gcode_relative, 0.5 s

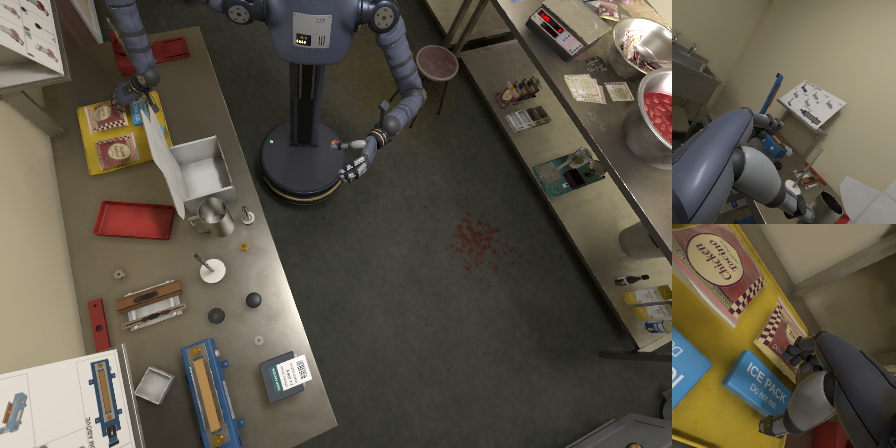R 200 -662 908, -31 -14 -94, 31 -95 3, 77, tips 15 1 125, 21 93 126, 4 93 125, -12 92 122, -27 93 108. L 560 77 1170, 20 -97 -17, -94 -15 -29, 96, tips 15 12 123, 21 -106 124, 4 -106 125, -13 -107 122, -28 -104 102. Base. Camera 1079 -51 2062, -33 12 -94, 4 99 11

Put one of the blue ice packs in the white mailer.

T1 G91 G1 X-0.7 Y1.7 Z-36.5 A-0.5 B-0.1 C-0.3 S64.2
T1 M100 (thumb) 0.0 7.4 0.0
T1 M100 (index) 0.0 -4.6 0.0
T1 M100 (middle) 0.0 -3.4 0.0
